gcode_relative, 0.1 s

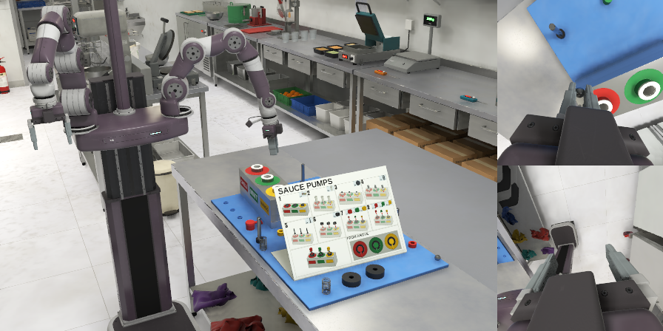R 360 -311 445, 0 0 -100, 0 -100 0, 94. L 181 557 194, 7 9 -99, 77 -64 -1, 18. Base. Camera 2181 -390 1023, -86 35 -37, 40 92 -4

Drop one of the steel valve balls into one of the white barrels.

T2 G91 G1 X5.4 Y-19.7 Z-1.9 A-0.9 B0.8 C0.0 S13.5
